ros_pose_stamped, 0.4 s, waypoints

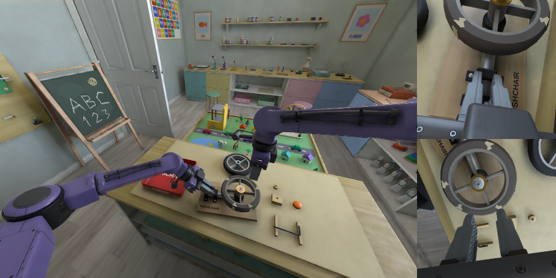R 453 -186 208, 0 0 -100, 92 -40 0, 29. L 483 -33 67, -14 -72 -68, -98 20 -1, 15. Base. Camera 134 -4 602, 80 -4 -60, -5 -100 0
right_pose: {position: {x: 0.4532, y: -0.1861, z: 0.2080}, orientation: {x: 0.838, y: 0.546, z: 0.000, w: 0.003}}
right_gripper: {position: 0.0293}
left_pose: {position: {x: 0.4827, y: -0.0329, z: 0.0672}, orientation: {x: 0.577, y: -0.713, z: 0.255, w: 0.305}}
left_gripper: {position: 0.0148}
base: {forward: 0.0000, left: 0.0000, turn_left: 0.000}

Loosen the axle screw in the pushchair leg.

right_pose: {position: {x: 0.4601, y: -0.1514, z: 0.1280}, orientation: {x: 0.856, y: 0.518, z: 0.001, w: -0.002}}
left_pose: {position: {x: 0.4829, y: -0.0332, z: 0.0554}, orientation: {x: 0.583, y: -0.712, z: 0.248, w: 0.301}}
left_gripper: {position: 0.0143}
base: {forward: 0.0003, left: 0.0000, turn_left: 0.000}
